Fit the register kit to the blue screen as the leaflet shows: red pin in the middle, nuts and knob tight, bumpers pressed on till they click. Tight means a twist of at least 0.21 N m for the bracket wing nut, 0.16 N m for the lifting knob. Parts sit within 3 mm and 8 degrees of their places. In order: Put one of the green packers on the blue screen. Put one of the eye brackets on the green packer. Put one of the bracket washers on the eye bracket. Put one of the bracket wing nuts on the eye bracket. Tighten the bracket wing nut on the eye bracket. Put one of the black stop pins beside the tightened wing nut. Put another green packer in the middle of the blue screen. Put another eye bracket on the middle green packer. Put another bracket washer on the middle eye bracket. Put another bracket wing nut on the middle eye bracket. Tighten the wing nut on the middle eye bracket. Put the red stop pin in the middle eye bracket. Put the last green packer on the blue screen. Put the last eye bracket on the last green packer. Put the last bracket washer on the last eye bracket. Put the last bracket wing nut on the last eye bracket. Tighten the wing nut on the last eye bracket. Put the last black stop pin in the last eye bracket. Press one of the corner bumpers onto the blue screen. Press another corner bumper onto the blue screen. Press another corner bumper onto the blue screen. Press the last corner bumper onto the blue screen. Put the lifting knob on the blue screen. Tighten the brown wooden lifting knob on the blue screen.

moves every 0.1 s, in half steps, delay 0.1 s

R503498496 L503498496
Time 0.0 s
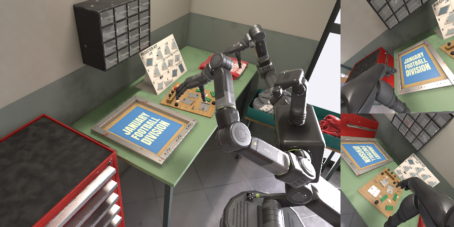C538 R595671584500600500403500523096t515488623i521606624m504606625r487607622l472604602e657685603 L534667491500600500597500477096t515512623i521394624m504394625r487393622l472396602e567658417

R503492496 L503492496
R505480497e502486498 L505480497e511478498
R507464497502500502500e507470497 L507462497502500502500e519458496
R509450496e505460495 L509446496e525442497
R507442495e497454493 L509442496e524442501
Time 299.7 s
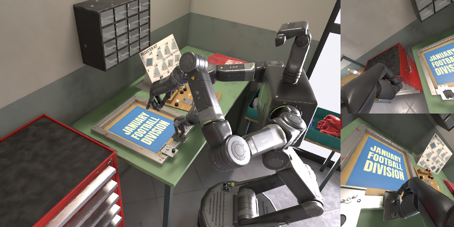C538 R524731499500600500443500582006t515532624i515562625m506544574r490540566l478540559e560669553 L501646444500600500598500482000t512453622i521454624m505449625r488449622l472412610e554641382

R502482502500414500500i500501500e512458565
R502486502500406500500e518462575
R502490502498404500500e524466576
R502494500498404500500e530474577
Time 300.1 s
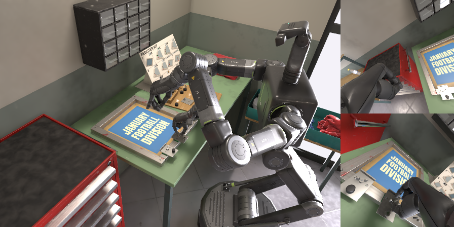C538 R524728499500600500409500543007t515531624i515563625m506544574r490540566l478540559e562661564 L501646444500600500598500482000t512453622i521454624m505449625r488449622l472412610e554641382

R504496501498402500500
R504496501498402502500e534476568
R502498502498404500500
R502498502498406500500
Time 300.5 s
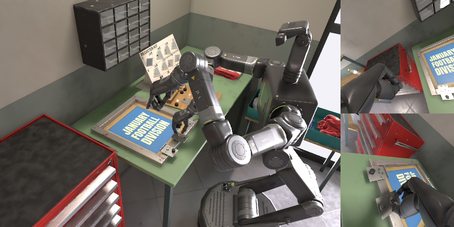C538 R525728499500600501402501479007t515531624i515563625m506544574r490540566l478540559e568656578 L501646444500600500598500482000t512453622i521454624m505449625r488449622l472412610e554641381

R500498502498416500500e514458521
R500498502498430500500e504446501
R500496500498440500500
R500496500498442500500
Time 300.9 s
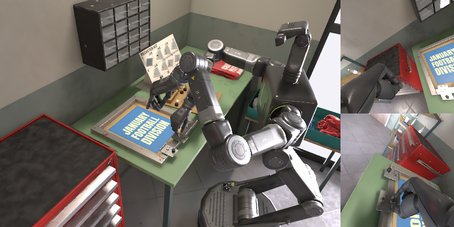C538 R525728499501600501428501430007t515531624i515563625m506544574r490540566l478540559e571649582 L501646444500600500598500482000t512453622i521454624m505449625r488449622l472412610e554641381

R500496502498442502500e501526506
R500498502500442502500e505568515
R502498502500438500500e506596513
R504498503500426500500
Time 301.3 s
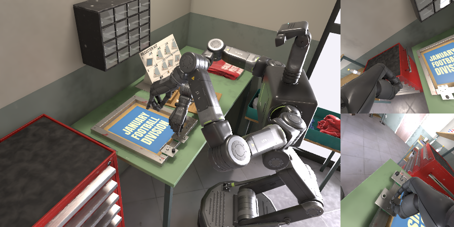C538 R524728499500600501459501409007t515531624i515563625m506544574r490540566l478540559e571651583 L501646444500600500598500482000t512453622i521454624m505449625r488449622l472412610e554642381

R504500503500412500500
R502498500498404500500i500499500
R502498498498402500500
R502498498500402500500
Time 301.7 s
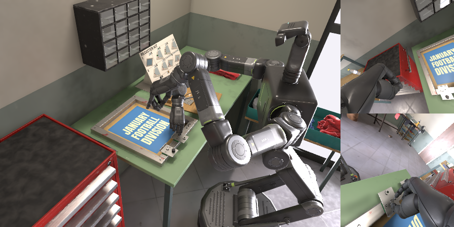C538 R524728499500600501511501401007t515531624i515563625m506544574r490540566l478540559e569665579 L501646445500600500598500482000t512453622i521454624m505449625r488449622l472412610e554641381

R502500500500406502500e462504411
R502506500500420500500
R502514502502442500500
R504520503502474500500
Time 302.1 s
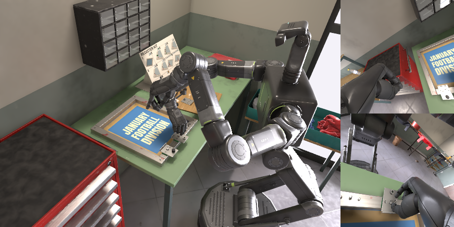C538 R524728499500600499566499425007t515531624i515562625m506544574r490540566l478540559e563668564 L501646444500600500598500482000t512453622i521454624m505449625r488449622l472412610e554641381

R503520505502508502500
R501512504500548502500
R502502502500576500500e525502572
R502498502500592500500
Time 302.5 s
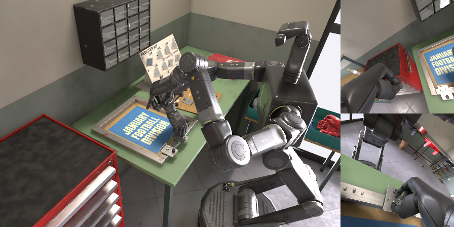C538 R525732499500600500567500425007t515531624i515562625m506544574r490540566l478540559e563670563 L501646444500600500598500482000t512453622i521454624m505449625r488449622l472412610e554641382

R502496500500594500500
R504496501500594502500e533476572
R504496501500594502500t502500501
R504496501498586502500
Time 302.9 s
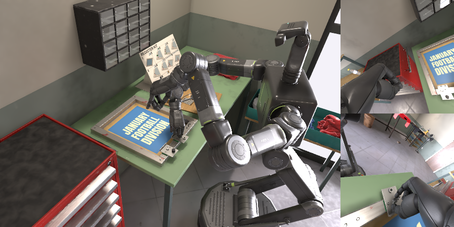C538 R524732499500600501512501401008t513531624i516562625m506544574r490540566l478540559e569668578 L501646444500600500598500482000t512453622i521454624m505449625r488449622l472412610e554641381

R502498500498576502500t503501501e510446524
R502498500498568500500
R502496500500566500500e496436499
R504498501500562500500t502502499
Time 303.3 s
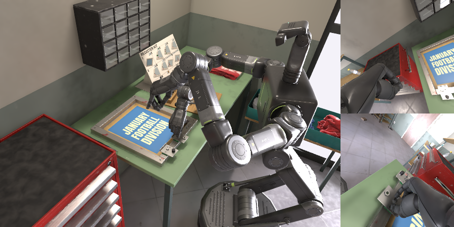C538 R525732499500600501461501408009t515530625i516563625m506544574r490540566l478540559e572658584 L501646444500600500598500482000t512453622i521454624m505449625r488449622l472412610e554641381

R504498501500564500500
R502498500500574500500
R500496500498584502500t501502499i499499500
R500496500500590502500e488542477
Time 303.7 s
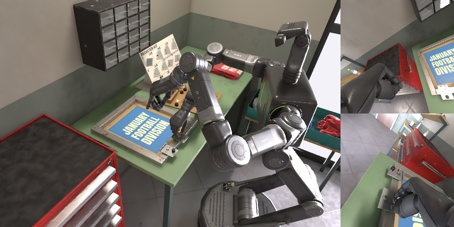C538 R525732499501600501426501433008t516530625i515563626m506544574r490540566l478540559e571655583 L501646444500600500598500482000t512453622i521454624m505449625r488449622l472412610e554642382

R500496502500592502500
R500498500500594500500
R500498502500594500500e470526435
R502498502502594500500t500502500
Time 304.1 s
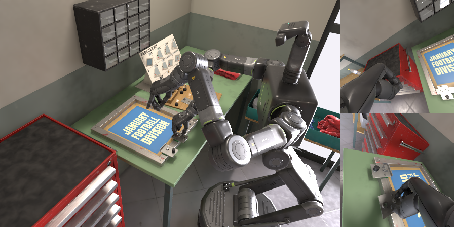C538 R525732499501600499401500486008t516531624i515563626m506544574r490540566l478540559e568663578 L501646444500600500598500482000t512453622i521454624m505449625r488449622l472412610e554641381

R502498502502594500500
R502498502502596500500t500503500e477532420
R502498502502594500500i500499499
R504498503502594500500e483518421
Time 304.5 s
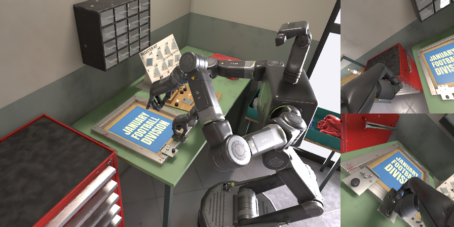C538 R524732499500600499411501547007t515531624i515563626m506544574r490540566l478540559e563669564 L501646444500600500598500482000t512453622i521454624m505449625r488449622l472412610e554641381

R504498503500586500500e483494429
R504498503500556500500
Rt500501500
R504498503t501500500
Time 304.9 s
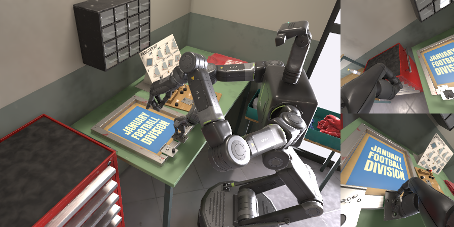C538 R524732499500600499448500586006t515532624i515562625m506544574r490540566l478540559e560670551 L501646444500600500598500482000t512453622i521454624m505449625r488449622l472412610e554641381

R504496501500500500500
Rt500499500
R502498500i499500501
Rt499499500
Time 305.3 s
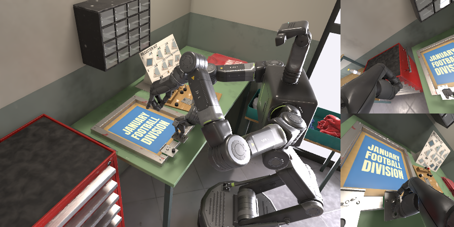C538 R525732499500600500450500587006t515532624i515562625m506544574r490540566l478540559e560670551 L501646444500600500598500482000t512453622i521454624m505449625r488449622l472412610e554641382

R502494502500490500500
R504488503500476500500t500499500e499480516
R502484502500454500500e500468533
R502482502500434500500e505464548
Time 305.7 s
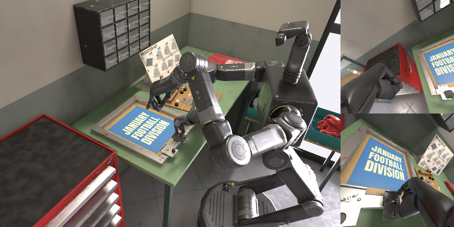C538 R525731499500600500442500581007t515531624i515563626m506544574r490540566l478540559e560668552 L501646444500600500598500482000t512453622i521454624m505449625r488449622l472412610e554641381

R502482502500418500500i500500499e510462563
R502484502500408502500e517462571
R502490500500402500500e523464580
R502492500498400500500e529472579
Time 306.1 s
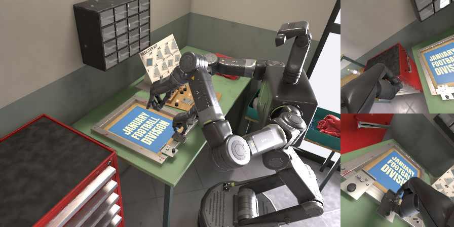C538 R525728499500600500408500539007t515531624i515562625m506544574r490540566l478540559e562661563 L501646444500600500598500482000t512453622i521454624m505449625r488449622l472412610e554641382

R502496502498402500500e533474580
R504498503498404502500
R502498502498404500500
R504498501498402500500e526468544
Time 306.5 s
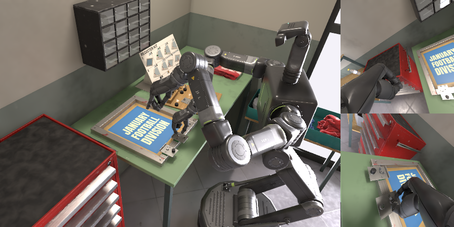C538 R525728499500600501403500476007t515531624i515562625m506544574r490540566l478540559e568656577 L501646444500600500598500482000t512453622i521454624m505449625r488449622l472412610e554641381

R500496502498412500500
R500496502498426500500e506446503
R500496502498436500500
R500496500498442500500
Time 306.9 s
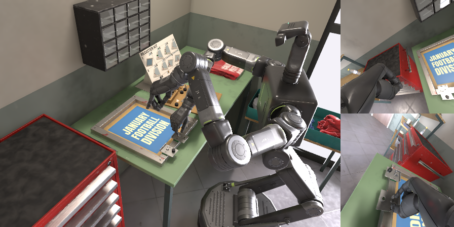C538 R525728499501600501431501428007t515531624i515562625m506544574r490540566l478540559e571649582 L501646444500600500598500482000t512453622i521454624m505449625r488449622l472412610e554641381

R500498500498446502500
R500498500500444502500e504556513
R502498502500444500500e507588518
R504498503500432500500e502600502
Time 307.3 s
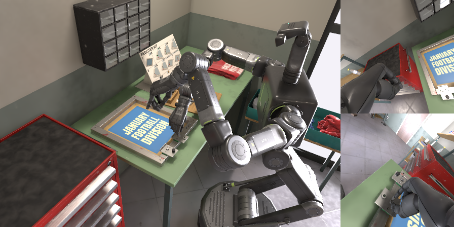C538 R524728499500600501461501408007t515531624i515562625m506544574r490540566l478540559e571649582 L501646444500600500598500482000t512453622i521454624m505449625r488449622l472412610e554641381

R504500503500416500500
R502498500498404500500
R502498500498402500500
R502498500500402500500e464520422
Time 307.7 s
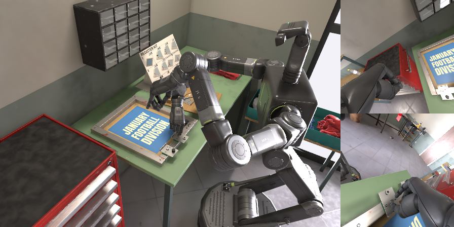C538 R525728499501600500514500401007t515531624i515562625m506544574r490540566l478540559e570665580 L501646444500600500598500482000t512453622i521454624m505449625r488449622l472412610e554641381

R504500501500402502500
R502504500500416502500
R502512500500434500500
R502518502
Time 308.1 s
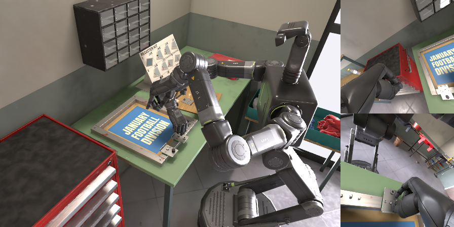C538 R525728499500600499567499426007t515531624i515562625m506544574r490540566l478540559e564668565 L501646444500600500598500482000t512453622i521454624m505449625r488449622l472412610e554641381

R504520503502496500500e496502487
R501514504502536500500
R502504502502568502500
R502500502500588500500e531498583
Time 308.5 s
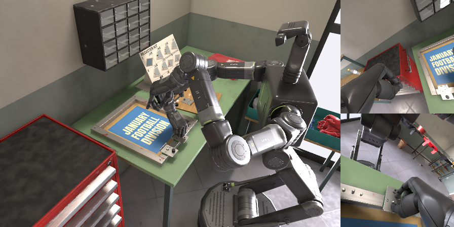C538 R524732499500600500564500423007t515531624i515562625m506544574r490540566l478540559e563669562 L501646444500600500598500482000t512453622i521454624m505449625r488449622l472412610e554641381

R504496503500594500500
R502498502500596500500
R504496501500594502500e530468565
R504496501498586502500t502501500
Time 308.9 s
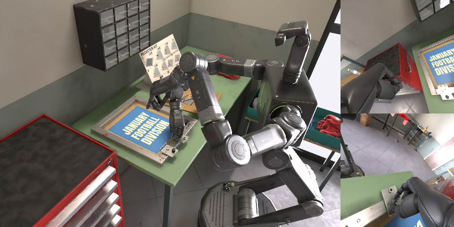C538 R524732499501600501508501400008t514530625i515563625m506544574r490540566l478540559e569668577 L501646444500600500598500482000t512453622i521454624m505449625r488449622l472412610e554641381

R502496500498578502500
R502498500498572502500t502502500e504442513
R502496500500566500500e496434499
R504496501500562500500
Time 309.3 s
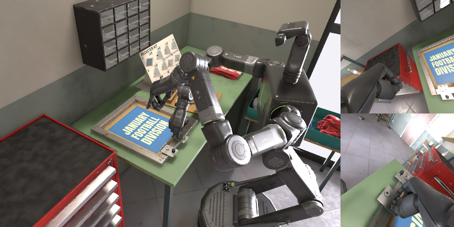C538 R525732499500600500459500409008t515530625i515563625m506544574r490540566l478540559e572659584 L501646444500600500598500482000t512453622i521454624m505449625r488449622l472412610e554641381

R504498501500560500500i500499500
R502498500500566500500
R502498500500578500500t502502499
R500498500500588502500
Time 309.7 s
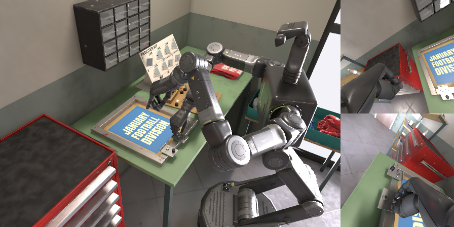C538 R525732499501600501425501434008t515531625i515563625m506544574r490540566l478540559e571654583 L501646444500600500598500482000t512453622i521454624m505449625r488449622l472412610e554642382

R500498500500592502500i500498500e484540468
R500496500500594502500
R500496502500594500500e471526439
R502498502500596500500t500502500
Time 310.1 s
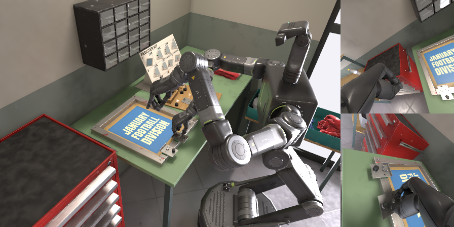C538 R525732499500600500401500487008t516531624i515563626m506544574r490540566l478540559e569662578 L501646444500600500598500482000t512453622i521454624m505449625r488449622l472412610e554641381

R502498502500596500500e470526423
R502498500502596500500
R502498502502594500500i499499500
R504500503502594500500e483526421
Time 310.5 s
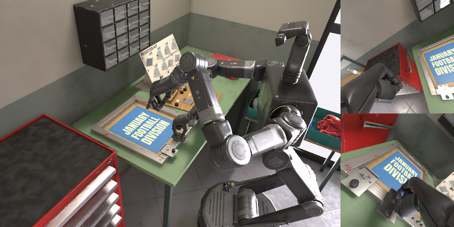C538 R524732499500600499412500548007t515531624i516562626m506544574r490540566l478540559e563667565 L501646444500600500598500482000t512453622i521454624m505449625r488449622l472412610e554641381

R504500503500592500500e482502423
R504498503502568500500e485484442
R504498503502536500500
R504498503
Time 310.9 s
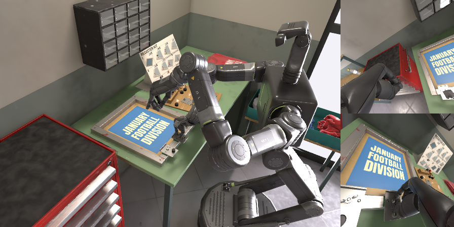C538 R524732499500600500449500586006t515532624i515562626m506544574r490540566l478540559e560669552 L501646444500600500598500482000t512453622i521454624m505449625r488449622l472412610e554641382

Ri499500499
Rt500499500i499501499
R502496500498496500500
R502490500498482500500
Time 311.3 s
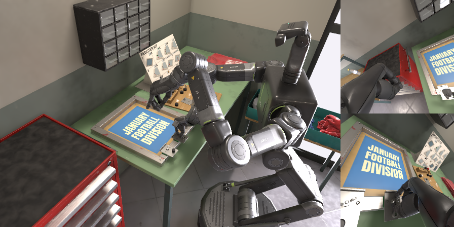C538 R525732499500600500450500587006t515532624i515562625m506544574r490540566l478540559e560669551 L501646445500600500598500482000t512453622i521454624m505449625r488449622l472412610e554641382

R502484500500462500500i499501500
R502482502500440500500
R502482502500424500500e509462559
R502486502500410500500i500500501e515458570
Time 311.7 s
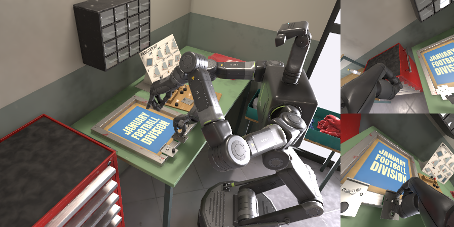C538 R525730499500600500428500569007t515531624i515563625m506544574r490540566l478540559e560666555 L501646444500600500598500482000t512453622i521454624m505449625r488449622l472412610e554641382

R502488502500406500500e520460575
R504492503500404500500e526468576
R504494503498402500500e532474577
R502496500498404500500i500500499
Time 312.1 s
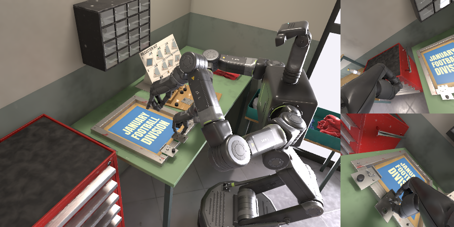C538 R525728499501600501401500514007t515531624i515563626m506544574r490540566l478540559e564658569 L501646444500600500598500482000t512453622i521454624m505449625r488449622l472412610e554641382

R502498500498404500500e533476563
R502500500498402500500
R502498502498406500500e520460532
R502498502498420500500e510450512
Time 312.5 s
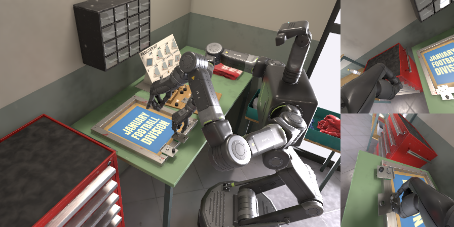C538 R525728499501600501412501452007t515531624i516562625m506544574r490540566l478540559e570654580 L501646444500600500598500482000t512453622i521454624m505449625r488449622l472412610e554641381

R500496502498434500500
R500496502498444500500e498460489
R498496502498446500500
R500496502498446502500e502532509
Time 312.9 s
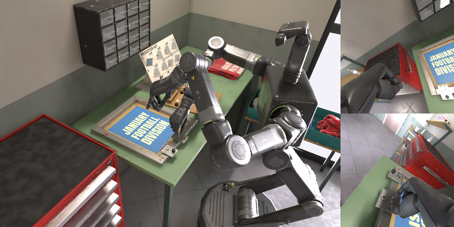C538 R525728499501600501442501419007t515531624i515562625m506544574r490540566l478540559e571645581 L501646444500600500598500482000t512453622i521454624m505449625r488449622l472412610e554641381

R502498500498446502500e506576520
R504500503500442500500e507600516
R504500503500426500500
R502498502500412500500
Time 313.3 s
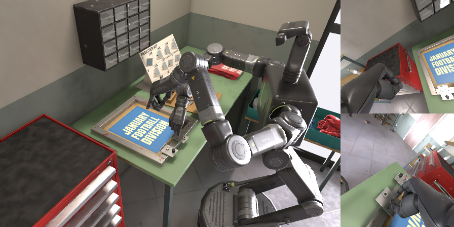C538 R525728499500600501475501403007t515531624i515563625m506544574r490540566l478540559e571655583 L501646444500600500598500482000t512453622i521454624m505449625r488449622l472412610e554641381

R502498500498404500500
R502498498500402500500
R502498498500402500500e463516417
R502500500500406500500
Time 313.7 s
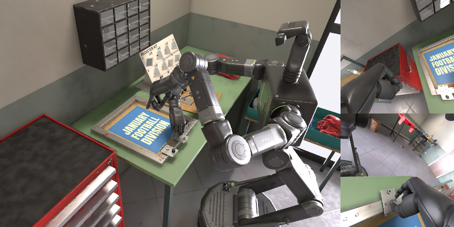C538 R525728499500600500537500407007t515531624i515563625m506544574r490540566l478540559e568667575 L501646444500600500598500482000t512453622i521454624m505449625r488449622l472412610e554641381

R502508502500422500500
R504514503500444500500
R504518503502478502500
R502518502502512502500
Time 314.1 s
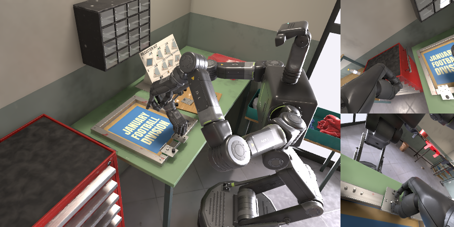C538 R525730499501600499575499433007t515531624i515563625m506544574r490540566l478540559e562669561 L501646444500600500598500482000t512453622i521454624m505449625r488449622l472412610e554641381

R502510502502552500500e515500548
R502504502500578500500e525494572
R502498502500592500500
R504496503500594502500
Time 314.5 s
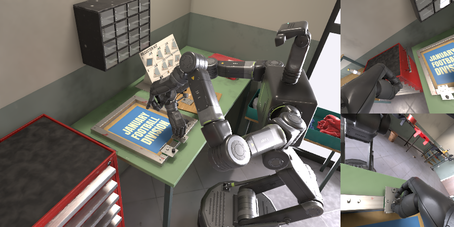C538 R524732499500600501547500412007t515531624i515563625m506544574r490540566l478540559e564669567 L501646444500600500598500482000t512453622i521454624m505449625r488449622l472412610e554641382

R504496501500594500500e533476572
R504496501498592502500
R502496500498586502500
R504498501498578502500e510442524
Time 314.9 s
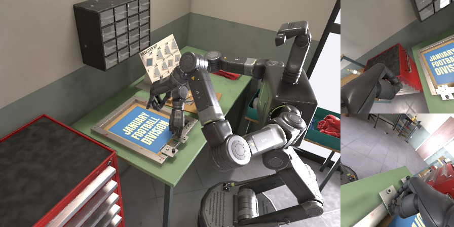C538 R524732499500600501489501401008t514530624i515563625m506544574r490540566l478540559e570665581 L501646444500600500598500482000t512453622i521454624m505449625r488449622l472412610e554641381

R504498501500570500500t502501500
R504498501500566500500i499499501e500460502
R504498501500566500500t502501500
R504498501498570500500t503501500
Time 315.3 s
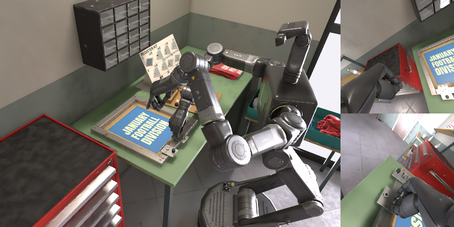C538 R525732499500600501446501416008t514530624i515563626m506544574r490540566l478540559e571655583 L501646444500600500598500482000t512453622i521454624m505449625r488449622l472412610e554641381

R502498500498578500500
R500498500500584502500i500498499
R500496500500592502500
R500496502500594502500t501502500e478536455
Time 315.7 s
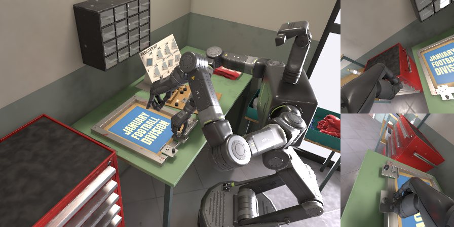C538 R525732499501600500412501453009t516530625i515563626m506544574r490540566l478540559e571660583 L501646444500600500598500482000t512453622i521454624m505449625r488449622l472412610e554641381

R500496502500596500500i500498499
R500498502502594500500t500503500
R502498502502594500500t499503499e470528425
R502498502502594500500
